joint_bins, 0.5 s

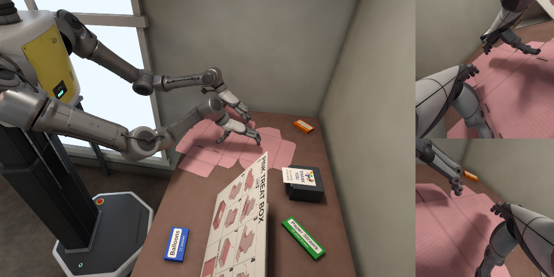R joints 49 0 -52 54 0 -68 74, 748 46 820, 6 -1 -100, 98 -19 6, 104, tips 6 -39 115, 25 143 112, 7 143 112, -12 143 108. L joints 33 20 -13 77 44 -66 -24, 741 216 835, 3 -5 -100, -76 64 -6, 104, tips 6 39 115, 25 -142 112, 7 -143 112, -12 -143 108. Torso joints 796. Base. Camera 553 -761 1551, 5 76 -65, 100 -8 -1

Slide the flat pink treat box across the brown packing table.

130 127 108 106 134 150 144 255 128 128 128 128 128 128 128 128 128 128 128 128 160 122 125 41 155 166 80 255 128 128 128 128 128 128 128 128 128 128 128 128 129 128 128 128
